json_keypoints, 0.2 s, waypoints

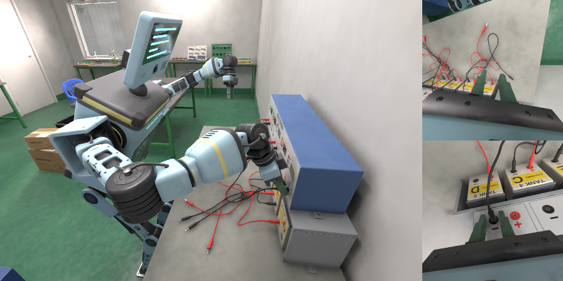R 674 -262 1012, 53 1 -85, -1 100 0, 28. L 475 423 1069, 5 -34 -94, 38 88 -30, 28. Base. Camera 528 -728 1444, -13 85 -51, 99 14 -3
{"right": {"points": [610.7, -263.1, 1113.7, 674.1, -285.9, 1011.6, 673.6, -238.2, 1011.7]}, "left": {"points": [469.2, 463.9, 1182.3, 483.7, 444.4, 1062.4, 465.8, 402.5, 1076.5]}, "base": [0.0, 0.0, 0.000]}

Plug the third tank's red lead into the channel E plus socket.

{"right": {"points": [608.2, -262.8, 1115.5, 671.9, -285.6, 1013.6, 671.4, -237.9, 1013.7]}, "left": {"points": [469.2, 463.6, 1182.5, 483.8, 444.1, 1062.6, 465.8, 402.3, 1076.7]}, "base": [-0.5, -0.5, 0.000]}
